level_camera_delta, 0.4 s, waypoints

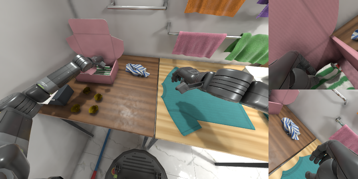R 197 349 303, -4 97 26, -14 -26 96, 27, tips 15 25 124, 21 68 125, 4 68 125, -12 68 121, -27 70 109. L -247 450 575, 5 95 32, -13 33 -94, 0, tips 14 -38 125, 18 -52 126, 6 -45 63, -10 -43 56, -22 -42 51. Base. Head 8 42. Camera 1251, -2 79 62, 100 2 0

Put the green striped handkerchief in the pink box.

R500500500500500500499t500501500i500500500m500500500r500500500l499500500 L500501503501500499501t502487496i501512496m500501501r500500500l501501500 B500500500
